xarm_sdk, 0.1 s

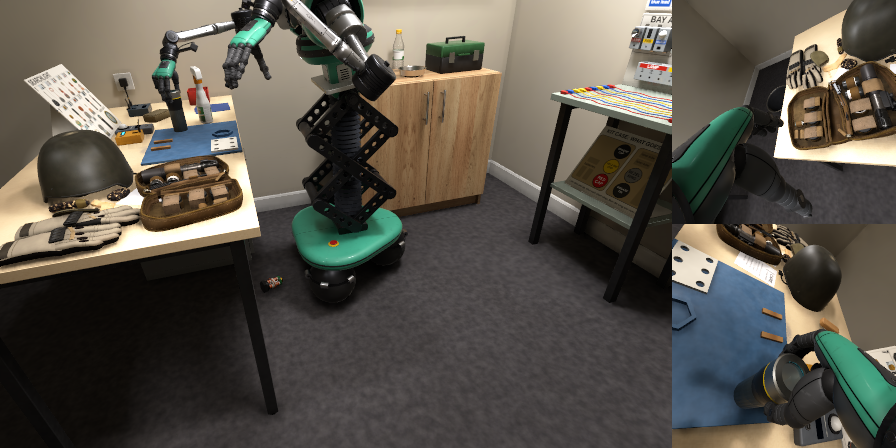R 621 -142 888, 1 1 -100, 38 92 1, 57, tips 15 12 124, 23 84 126, 6 84 125, -10 40 66, -21 39 60. L 346 478 1032, 0 1 -100, -85 -53 -1, 96, tips 15 12 123, 21 -106 124, 4 -106 125, -12 -107 122, -28 -104 102. Base. Camera 388 1541 1207, -19 -84 -51, -97 25 -5
right.set_servo_cartesian([621.4, -141.7, 887.8, 179.4, 0.2, 157.6])
right.set_gripper_position(501)
right.move_thumb(15.2, 12.3, 124.1)
right.move_index(23.4, 84.1, 125.5)
right.move_middle(6.1, 83.5, 125.5)
right.move_ring(-9.8, 40.0, 65.9)
right.move_little(-21.5, 39.2, 59.8)
left.set_servo_cartesian([346.2, 478.1, 1031.6, -179.6, 0.4, -58.1])
left.set_gripper_position(850)
left.move_thumb(15.1, 12.0, 123.1)
left.move_index(21.1, -105.7, 124.2)
left.move_middle(4.0, -106.2, 125.3)
left.move_ring(-12.5, -106.9, 121.5)
left.move_little(-28.1, -104.4, 102.2)
base.move(0.0, 0.0, 0.0)

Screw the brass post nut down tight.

right.set_servo_cartesian([621.3, -142.0, 887.7, 179.5, 0.2, 157.6])
right.set_gripper_position(353)
right.move_thumb(15.3, 21.2, 123.7)
right.move_index(23.5, 79.9, 125.5)
right.move_middle(5.8, 79.0, 124.9)
right.move_ring(-9.8, 39.9, 64.4)
right.move_little(-21.5, 39.2, 57.8)
left.set_servo_cartesian([346.0, 478.0, 1031.7, -179.6, 0.4, -58.1])
base.move(0.1, 0.0, 0.0)
